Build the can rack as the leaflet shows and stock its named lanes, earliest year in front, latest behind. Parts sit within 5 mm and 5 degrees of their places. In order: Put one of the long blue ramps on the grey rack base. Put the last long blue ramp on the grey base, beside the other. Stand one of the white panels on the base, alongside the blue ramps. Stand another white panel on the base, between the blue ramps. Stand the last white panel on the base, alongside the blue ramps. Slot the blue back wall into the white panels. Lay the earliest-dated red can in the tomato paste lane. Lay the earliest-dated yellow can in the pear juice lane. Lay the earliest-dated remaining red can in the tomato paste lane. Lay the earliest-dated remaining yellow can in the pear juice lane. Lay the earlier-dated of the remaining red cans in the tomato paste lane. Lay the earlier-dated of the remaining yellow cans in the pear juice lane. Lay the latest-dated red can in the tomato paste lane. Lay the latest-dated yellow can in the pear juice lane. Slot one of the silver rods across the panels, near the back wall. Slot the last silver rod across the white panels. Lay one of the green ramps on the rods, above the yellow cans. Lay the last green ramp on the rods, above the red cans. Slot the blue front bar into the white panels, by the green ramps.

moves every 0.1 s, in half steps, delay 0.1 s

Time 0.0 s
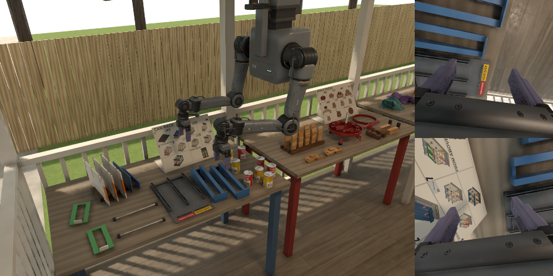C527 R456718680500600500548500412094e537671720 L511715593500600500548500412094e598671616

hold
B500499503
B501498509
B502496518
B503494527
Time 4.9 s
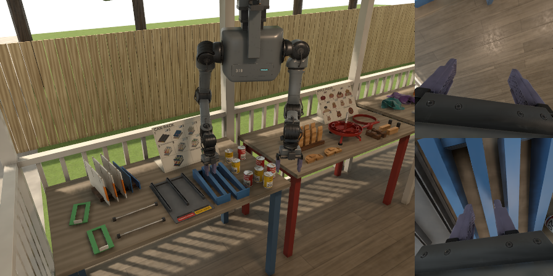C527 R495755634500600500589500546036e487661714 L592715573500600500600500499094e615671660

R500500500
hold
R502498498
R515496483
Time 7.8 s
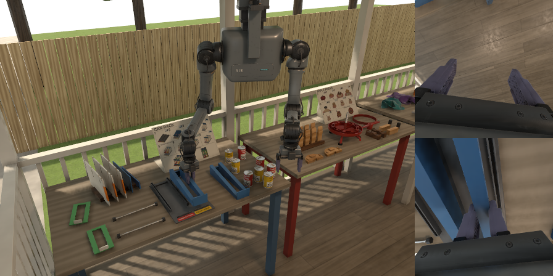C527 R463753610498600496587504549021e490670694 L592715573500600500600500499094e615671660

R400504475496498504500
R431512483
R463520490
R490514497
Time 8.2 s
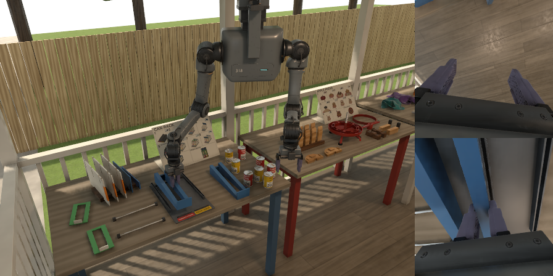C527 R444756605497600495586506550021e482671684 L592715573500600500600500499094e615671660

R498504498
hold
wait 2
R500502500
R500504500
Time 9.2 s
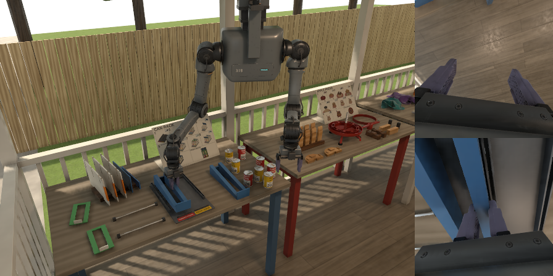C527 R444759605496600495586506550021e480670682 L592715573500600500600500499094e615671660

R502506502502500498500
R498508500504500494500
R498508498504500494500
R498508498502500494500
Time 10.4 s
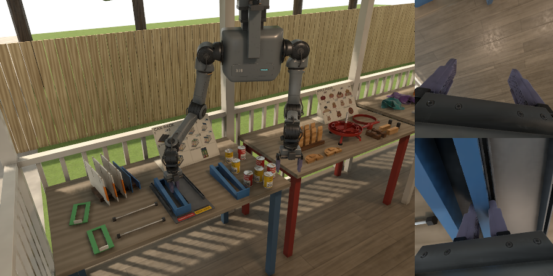C527 R444764606500600500586500550021e478670677 L592715573500600500600500499094e615671660

R500502500
hold
hold
hold
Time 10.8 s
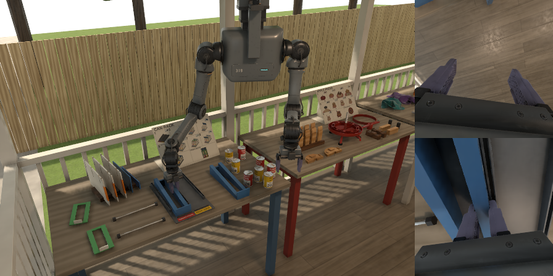C527 R444765605500600500586500550028e478670677 L592715573500600500600500499094e615671660

hold
hold
R500484500
R500468500500500500540
R500458500500500500540
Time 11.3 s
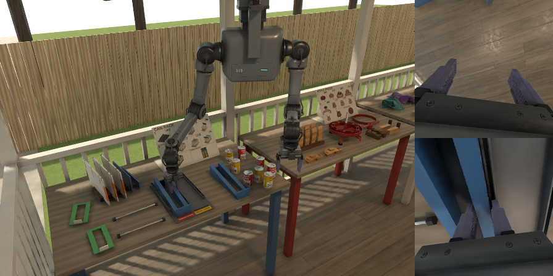C527 R444763605500600500586500550029e478670677 L592715573500600500600500499094e615671660

R502454500500498500540
R506464502500492500540
R512482505500486500540
R521490509500476500540
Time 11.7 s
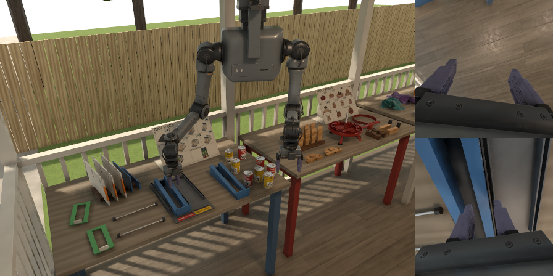C527 R444754606500600500585500553043e482671680 L592715573500600500600500499094e615671660

R531492512502464500536e509500519
R539494515502454500500
R545498519500446500500
R548500521500442500500
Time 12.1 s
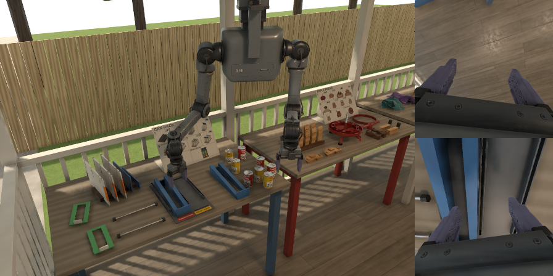C527 R451752608499600500569500573092e483671684 L592715573500600500600500499094e615671660

R550500521500442498500
R549498519500442498500
R550500521500442500500
R548500521500442500500
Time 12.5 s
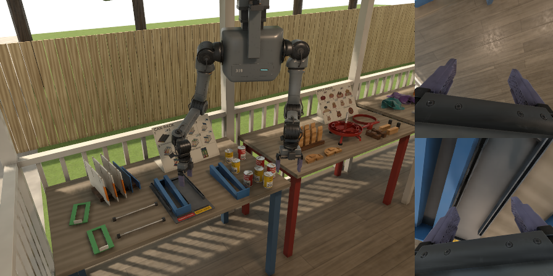C527 R462752613500600500530500595094e480669691 L592715573500600500600500499094e615671660

R550500521502440498500
R549500519500442498500
R549502519500442500500e467486514
R548502521500442500500
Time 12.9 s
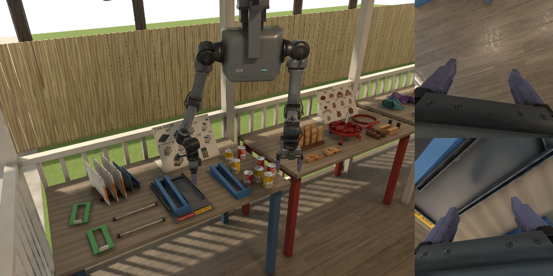C527 R473752617500600500485500599094e472666696 L592715573500600500600500499094e615671660

R550500521500442498500
R550500521500442500500
R549500519500442500500
R549500519500442498500
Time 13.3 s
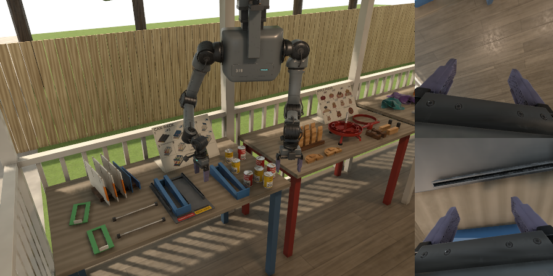C527 R483752622499600500443500582094e463662697 L592715573500600500600500499094e615671660

R549500519500442498500e473492484
R550500521502442500500e477494482
R550500521502442500500e476494476
R547500519500442500500e478494473
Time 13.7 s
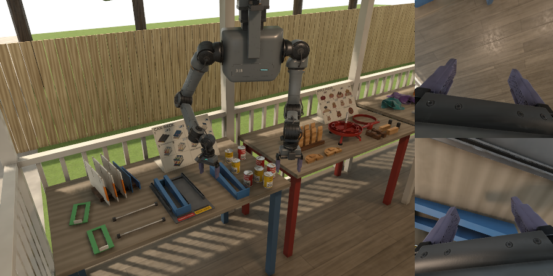C527 R495752626500600500413500549094e456660693 L592715573500600500600500499094e615671660

R550502521500442500500
R550502521500442498500
R549504519500442498500
R547506519500442500500
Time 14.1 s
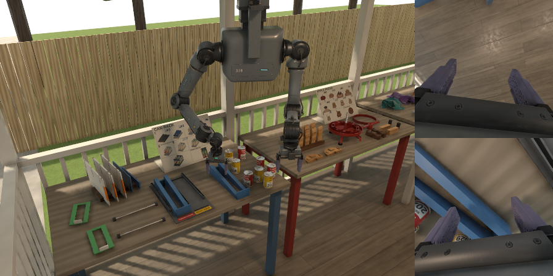C527 R506753631500600500400500505094e452659686 L592715573500600500600500499094e615671660

R545508519500446500500
R537508515500454500500
R529508514502464500500
R523508510502476500500e509506489
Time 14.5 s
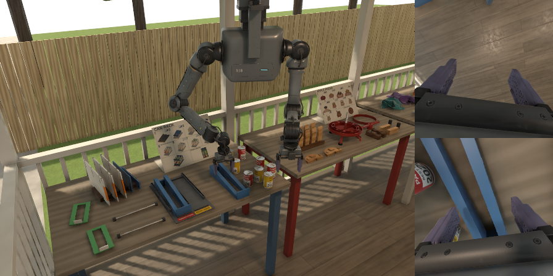C527 R515754634499600499406499465094e451660677 L592715573500600500600500499094e615671660

R516506505500484498500
hold
R500500500500498500500
hold
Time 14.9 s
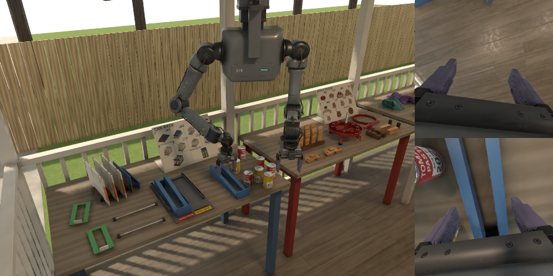C527 R519755636500600500412500452094e452660675 L592715573500600500600500499094e615671660

hold
R500514500
R498528500
R500536500
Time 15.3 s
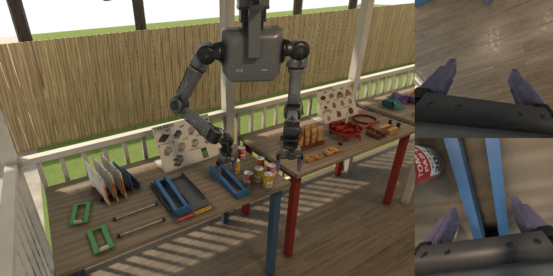C527 R519758636500600500412500452094e452660674 L592715573500600500600500499094e615671660

R500540500
R500534500
R500524500
R500512500
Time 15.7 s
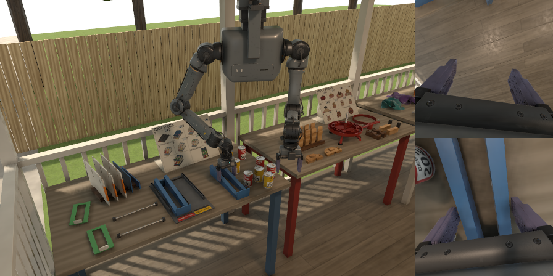C527 R519765636500600500412500452094e454661671 L592715573500600500600500499094e615671660

R500504500
hold
R498500500500500500480
R500500500
hold
R500502500
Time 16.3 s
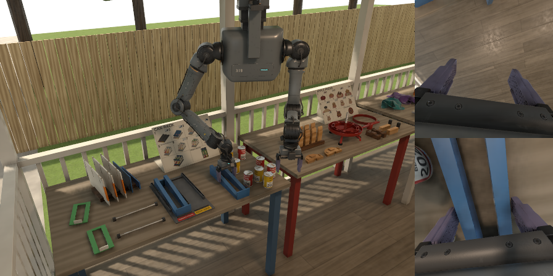C527 R518766636500600500412500452094e454662671 L592715573500600500600500499094e615671660

R500502500
hold
hold
hold
R496486498
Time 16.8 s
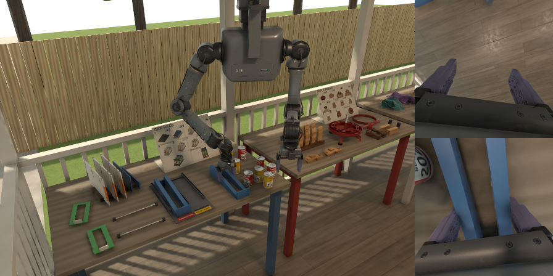C527 R519766636500600500412500452083e454662671 L592715573500600500600500499094e615671660

R488474495
R461472485
R432474473498500502500e461476509
R407474464496498502500e450466505
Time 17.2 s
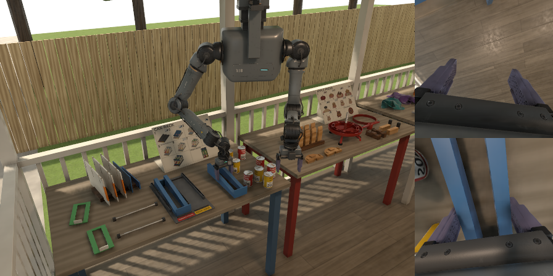C527 R513762634500600500412500452083e451660672 L592715573500600500600500499094e615671660

R395472459e444458500
R389472456498498502500
R389474456496498504500
R389482456
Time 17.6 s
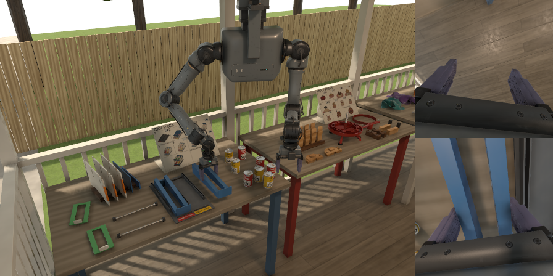C527 R489756625498600497413497451083e439651672 L592715573500600500600500499094e615671660

R389490456496500502500
R395494459
R409500464498498502500
R438510476498498502500
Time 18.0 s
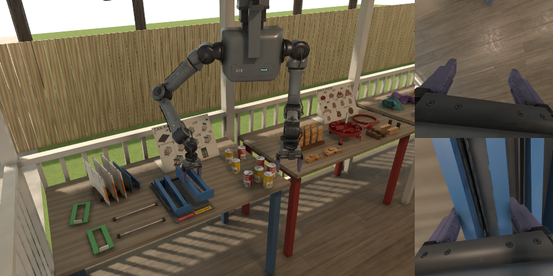C527 R465754615497600495413495451083e430641669 L592715573500600500600500499094e615671660

R469518488
R490516497
hold
hold
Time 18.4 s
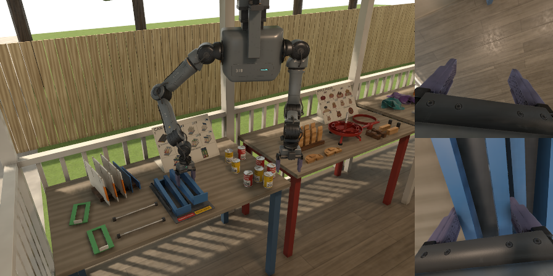C527 R459757613496600494414494450083e429640668 L592715573500600500600500499094e615671660

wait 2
R500500500
R500504500
R500508500
R502508500
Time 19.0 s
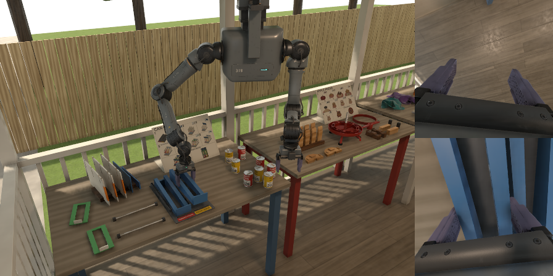C527 R459757613496600494413494450083e429641668 L592715573500600500600500499094e615671660

R504506502
R506504504
R504504502502500498500
R500508498502500494500
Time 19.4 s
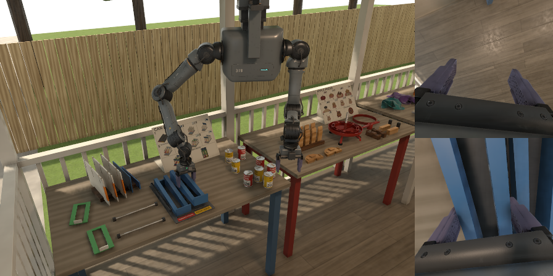C527 R460759613496600494414494450083e430642668 L592715573500600500600500499094e615671660

R500510498504500494500
R498510500504500494500
R498508500
R496506504502500498500
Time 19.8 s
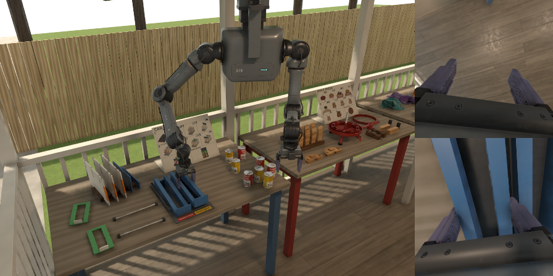C527 R460761613500600497413499450083e431643667 L592715573500600500600500499094e615671660

R494506506
R496508502502500502500
R500510500504500504500
R500510500504500504500
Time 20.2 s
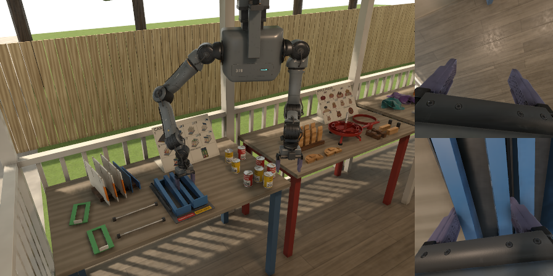C527 R459763614501600498413500450083e432643666 L592715573500600500600500499094e615671660

R500504498
R500502498502500500510
R500502498500500500507
hold
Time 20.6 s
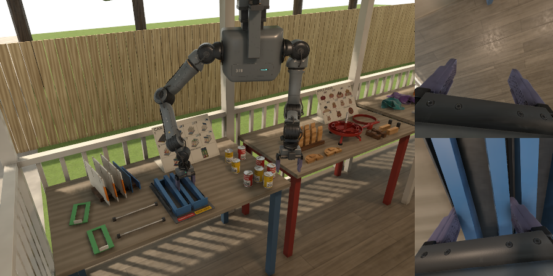C527 R459764613499600500413500450083e433645665 L592715573500600500600500499094e615671660

R500502502500500500500
hold
R502500500
hold
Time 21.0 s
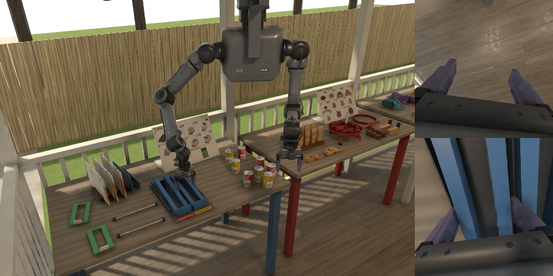C527 R459765613499600500413500450090e433645665 L592715573500600500600500499094e615671660

hold
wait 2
R500484500e495496508 L503496486
R496466500500500500460 L508490471500498500500
R482446501500500500460 L513482451500496500500
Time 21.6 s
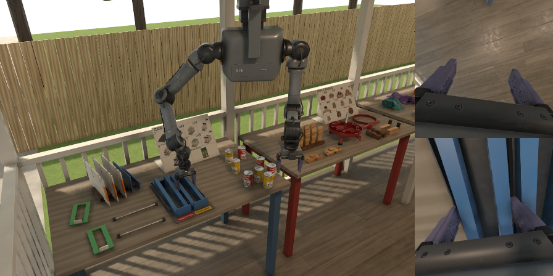C527 R459762613500600500413500450090e433645665 L593714571500600500600500499094e615671659

R466432502500498500460 L518478437500494500500
R444420506 L517476433500494500500
R424414509502498498460 L518478439500496500500
R413414512502496498463 L511484455
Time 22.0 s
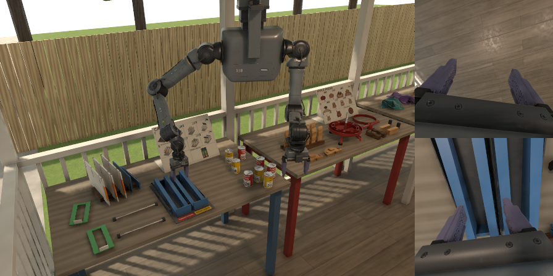C527 R450746614500600500414499449059e424634668 L597710558500600500600500504094e613668647

R411418512502496498500 L508490471498498500500
R409420512502496498500 L505496486
R408420510502496500500
R406418510502496500500
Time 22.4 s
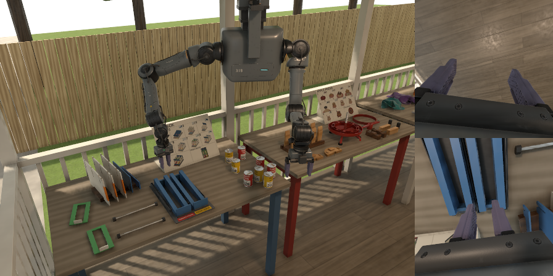C527 R430728617501600501416501446030e414612670 L598708552500600500600500505094e613666641

R409420512500496498500
R410420510500496498500
R408420510502496498500
R408420510502496498500
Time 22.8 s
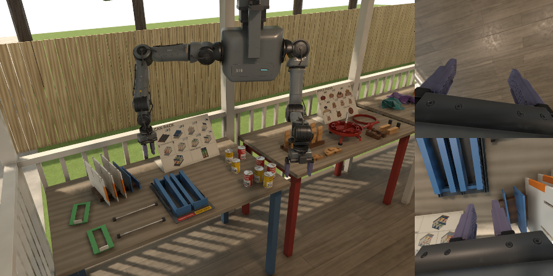C527 R410710619501600501417502444030e410586668 L598708552500600500600500505094e613666641

R409420512500496500500
R409420512500496500500
R409418512502496498500
R408418510502496498500
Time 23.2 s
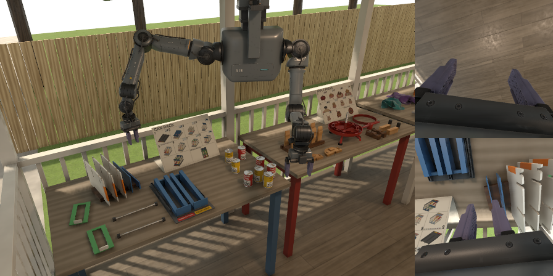C527 R389692622502600502419503441030e413567666 L598708552500600500600500505094e613666641

R408420510500496500500
R409422512500496500500
R409420512502496500500
R414424510502496500500
